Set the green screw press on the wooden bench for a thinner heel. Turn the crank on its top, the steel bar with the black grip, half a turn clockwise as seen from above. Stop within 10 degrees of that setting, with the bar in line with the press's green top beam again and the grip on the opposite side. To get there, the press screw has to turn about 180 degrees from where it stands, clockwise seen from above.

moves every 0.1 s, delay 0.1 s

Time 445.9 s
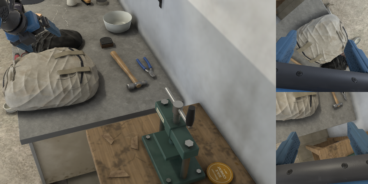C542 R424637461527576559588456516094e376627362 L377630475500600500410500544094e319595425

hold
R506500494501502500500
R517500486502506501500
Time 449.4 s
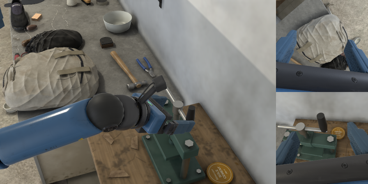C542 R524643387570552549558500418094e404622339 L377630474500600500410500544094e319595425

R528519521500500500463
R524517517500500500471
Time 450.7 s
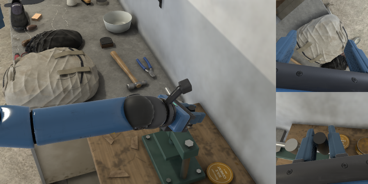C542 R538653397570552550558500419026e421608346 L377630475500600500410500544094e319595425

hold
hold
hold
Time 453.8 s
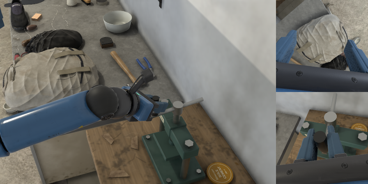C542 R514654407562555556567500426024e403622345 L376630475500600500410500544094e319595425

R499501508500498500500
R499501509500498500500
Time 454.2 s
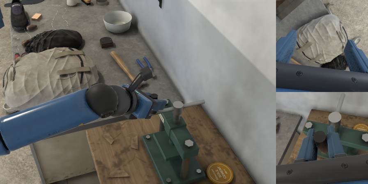C542 R513654410561555557569500427024e403622346 L376630474500600500410500544094e319595425

hold
hold
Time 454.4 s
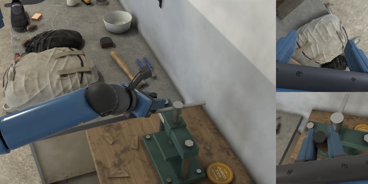C542 R512654411561555557569500427024e403622347 L376630474500600500410500544094e319595425

hold
R500501505500498500500
R500501509
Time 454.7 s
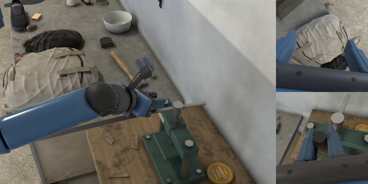C542 R512654411560555557569500427024e403622347 L377630474500600500410500544094e319595425

R500501514500498499500
R500501517500497499500
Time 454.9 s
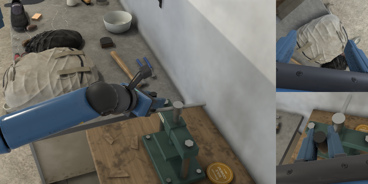C542 R512654412560555558570500428024e404621347 L377630474500600500410500544094e319595425

R502501518500497499500
R504501519500497499500
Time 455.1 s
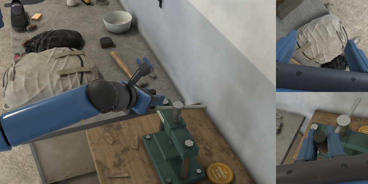C542 R512654415559555559571500429024e404621348 L376630474500600500410500544094e319595425

R506501519
R507501518500498499500
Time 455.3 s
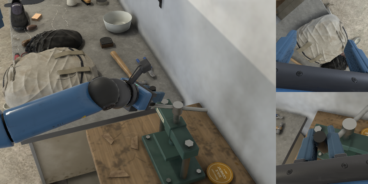C542 R512654419558554560572500431024e406619350 L376630475500600500410500544094e319595425

R509501516
R510501515501499499500 L501500500
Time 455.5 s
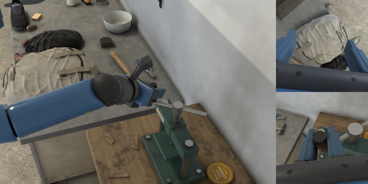C542 R513654422558554561573500431024e408618352 L376630475500600500410500544094e319595425

R512501514
R513501513 L501501500
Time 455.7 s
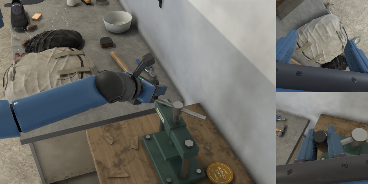C542 R515654426558553562573500431024e410615354 L376630475500600500410500544094e319595425

R514501512501499499500
R515501511501500499500
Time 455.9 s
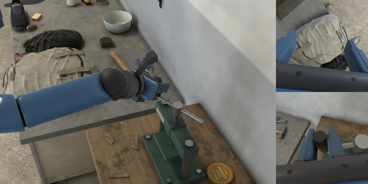C542 R517654428558553562573500432024e413612356 L376630475500600500410500544094e319595425

R515501508501501499500
R514501506
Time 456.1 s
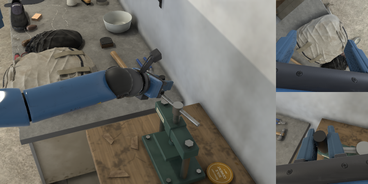C542 R520654431558552562573500431024e416608358 L376630475500600500410500544094e319595425

R512501504500500499500
R509501502
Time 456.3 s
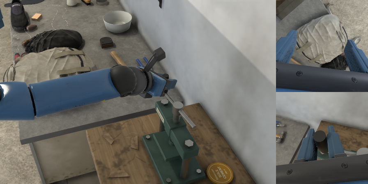C542 R523654432559552562573500431024e419604360 L376630475500600500410500544094e319595425

R505501501
R503501500
